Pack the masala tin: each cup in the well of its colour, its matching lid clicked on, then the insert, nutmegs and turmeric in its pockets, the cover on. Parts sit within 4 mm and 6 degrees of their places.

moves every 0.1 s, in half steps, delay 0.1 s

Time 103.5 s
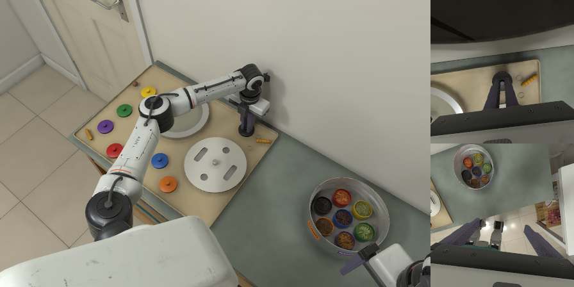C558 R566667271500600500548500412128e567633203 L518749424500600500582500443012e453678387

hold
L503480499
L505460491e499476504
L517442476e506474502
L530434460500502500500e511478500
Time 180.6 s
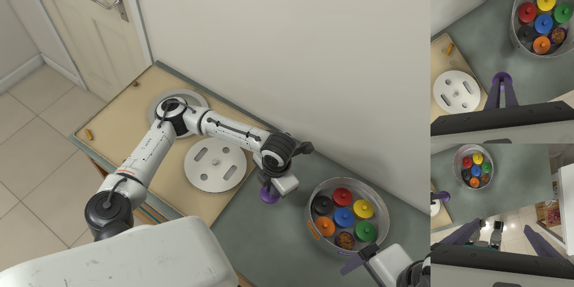C558 R566667271500600500548500412128e567633203 L538724348505600504552501414012e474675380

L598490448501522498500
L598488448501522498500
L596490447499524497500
L595494449499528496500
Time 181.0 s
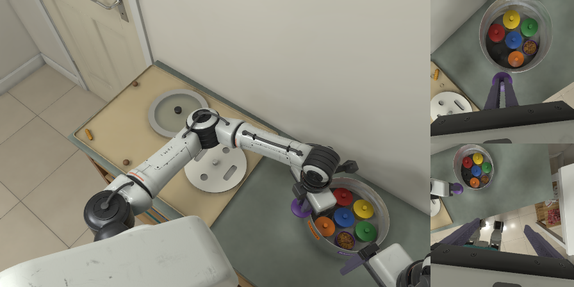C558 R566667271500600500548500412128e567633204 L559722336506600503537501407012e493672366

L594498451499530496500
L592502452499528497500
L581510459501518498500
L565516466
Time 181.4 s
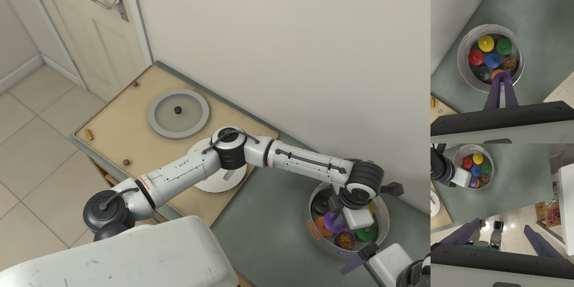C558 R566667271500600500548500412128e567633204 L579721326506600501517500401012e508669348

L542518479
L520520490
L509516499
L504506501
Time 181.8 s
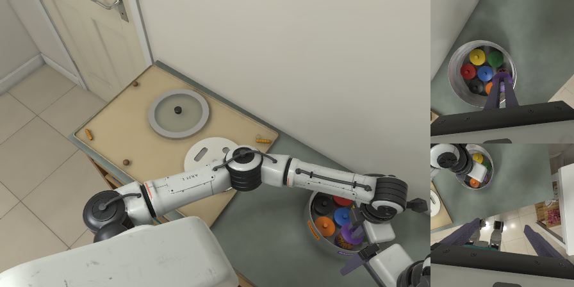C558 R566667271500600500548500412128e567633204 L587725321507600502515501401012e511669341

L502502501
hold
L500500500
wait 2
L500518500
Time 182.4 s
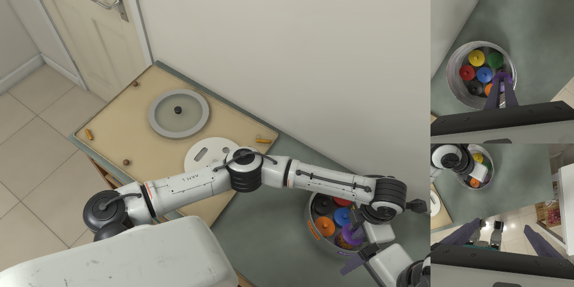C558 R566667271500600500548500412128e567633203 L587726322508600502516501401012e511669341

L500538500503500499500
L500552500
L500556500502500501500e498522499
L500548500
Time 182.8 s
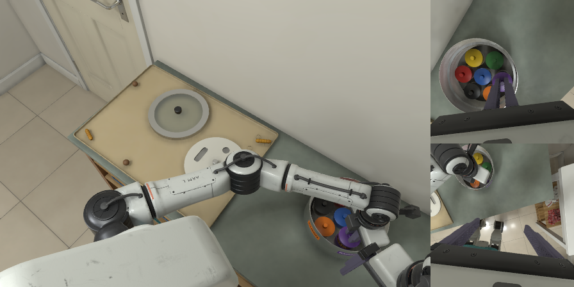C558 R566667271500600500548500412128e567633203 L587737322507600503516502401012e511674341

L501534498
L500524500
L500520500
L500512500
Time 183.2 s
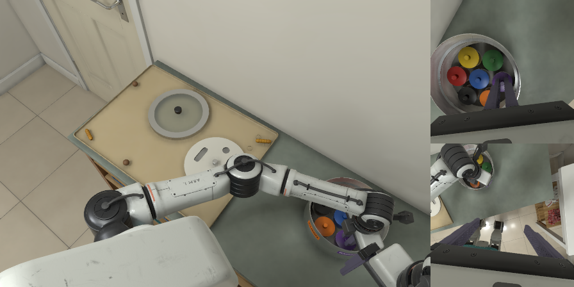C558 R566667271500600500548500412128e567633204 L588741321508600503516502401012e510677340

hold
hold
L500512500
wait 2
L500506500
L500502500502500501518
hold
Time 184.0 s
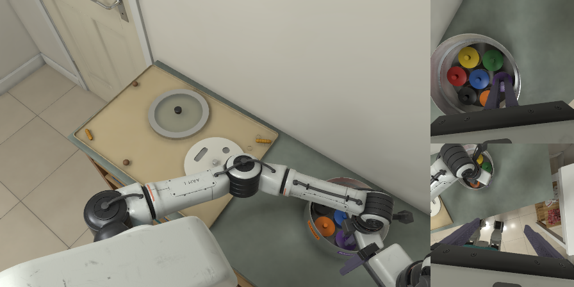C558 R566667271500600500548500412128e567634203 L588741321508600503516502401012e510677340

hold
hold
hold
hold
